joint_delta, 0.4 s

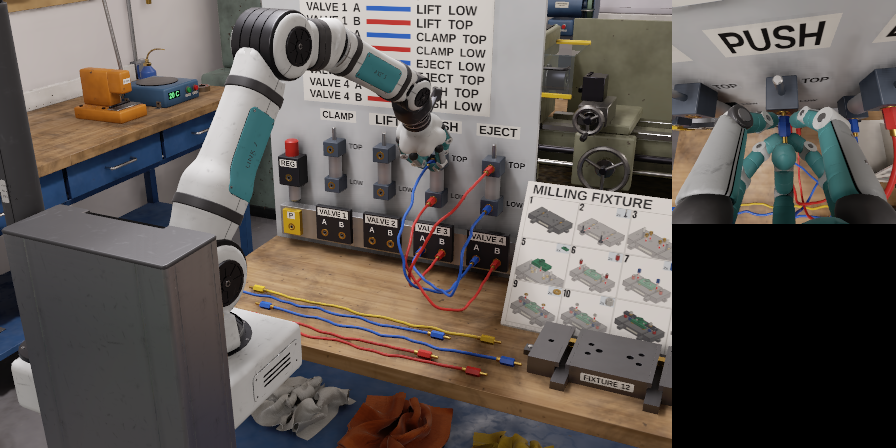R joints 8 27 88 20 28 124, 790 -63 282, 62 7 -78, -64 -52 -56, 23, tips 0 -24 146, 23 -7 147, 5 12 145, 12 -17 93, -11 0 144. Torso joints 716. Base. Camera -719 -664 799, 81 45 -38, 47 -88 -3

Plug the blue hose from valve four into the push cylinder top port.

R499516471491509510486t500500500i500500500m492488491r500500501l515502491 B500500500
